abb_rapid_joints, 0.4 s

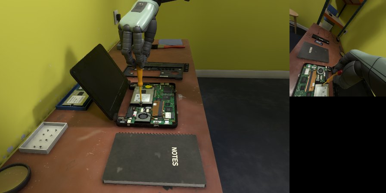R joints -53 22 68 41 -95 -98, 272 471 161, -5 6 -100, -88 46 7, 4, tips 20 45 148, 30 66 149, 7 69 149, -14 52 67. Torso joints 818. Camera -289 379 359, 86 13 -49, 13 -99 -4
MoveAbsJ [-52.6,22.0,67.9,40.7,-95.1,-98.4], vmax, fine, tool0;
g_MoveTo 3.5;
Set_thumb [19.7,44.7,147.6];
Set_index [30.5,66.0,149.4];
Set_middle [7.2,68.8,149.1];
Set_ring [-13.5,51.8,67.4];
Set_torso [818.4];

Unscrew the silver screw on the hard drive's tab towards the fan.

MoveAbsJ [-55.5,32.9,49.5,35.2,-103.8,-120.8], vmax, fine, tool0;
g_MoveTo 0.0;
Set_thumb [19.6,61.1,141.7];
Set_index [28.7,58.5,146.5];
Set_middle [7.3,59.7,145.0];
Set_ring [-13.5,51.4,67.7];
